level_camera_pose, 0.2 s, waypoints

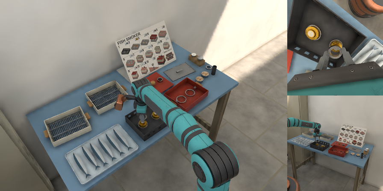R -40 1048 860, 0 100 0, -12 0 -99, 42. Base. Camera 1933, -2 72 70, 100 3 0
R490762465500600500488500401042 B500500500

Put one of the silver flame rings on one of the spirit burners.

R489763465500600500488500401032
